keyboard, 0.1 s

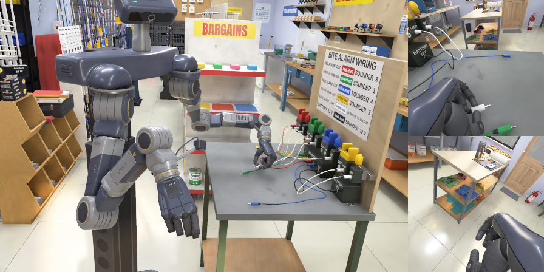R -5 477 669, 25 97 8, 32 0 -95, 8, tips 17 30 106, 18 63 108, 7 44 74, -10 40 66, -21 39 60. L 275 629 1372, -41 86 -28, -57 0 82, 0, tips 18 -35 106, 19 -56 108, 6 -44 67, -10 -41 60, -22 -40 54. Base. Camera 661, 2 33 94, 100 -5 0

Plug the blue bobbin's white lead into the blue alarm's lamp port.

L> d7 r4 s1 q3 x1 middle 0 1 -1 ring 0 0 -1
